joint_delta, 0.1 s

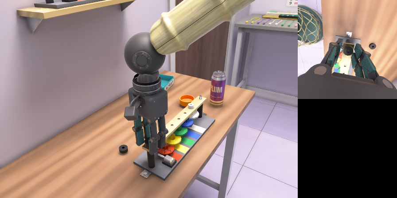R joints 155 -11 34 98 -6 -55 128, 635 158 105, 0 0 -100, 100 1 0, 37. Torso joints 399. Camera 294 456 488, 65 -57 -50, -69 -72 -6

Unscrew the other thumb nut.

R500500500500500500499467
